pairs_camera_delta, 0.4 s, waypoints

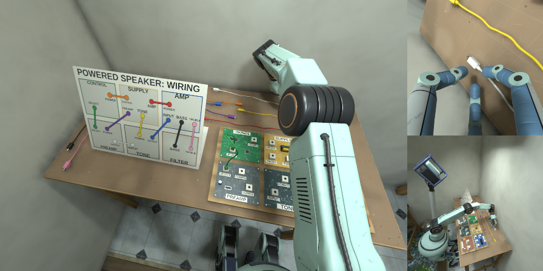R 378 -156 751, 63 50 59, -76 24 61, 27, tips 0 -22 147, 18 11 146, -19 11 147. Base. Camera 595, 0 -54 -84

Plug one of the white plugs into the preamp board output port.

position x=+32 y=+17 z=+13 rotation rx=+0.0 ry=+0.6 rz=+0.8 grip=+1 thumb thumb_x=+0 thumb_y=-1 thumb_z=-1 index index_x=+0 index_y=+0 index_z=+0 | base forward=+0 left=+0 turn_left=+0.0
